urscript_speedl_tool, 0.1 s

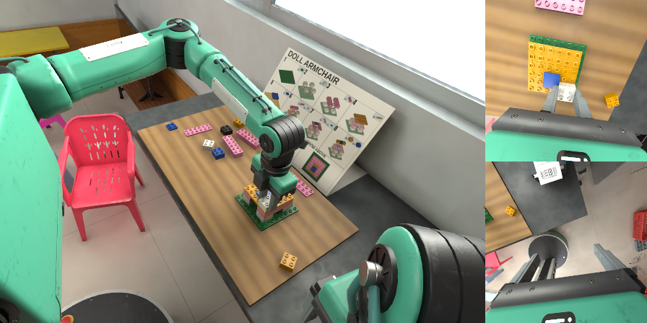R 136 374 71, 0 100 0, 39 0 -92, 110. L 107 560 452, 1 100 1, 55 0 -83, 31. Base. Camera 642, 5 69 72, 100 -8 0

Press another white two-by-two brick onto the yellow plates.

speedl(in_tool([0.000, 0.000, 0.000, 0.00, 0.00, 0.00]), a=5) # right
rq_move(0) # right
speedl(in_tool([0.004, 0.001, -0.053, 0.00, 0.00, 0.00]), a=5) # left
rq_move(255) # left
set_base([0.000, 0.000, 0.00])
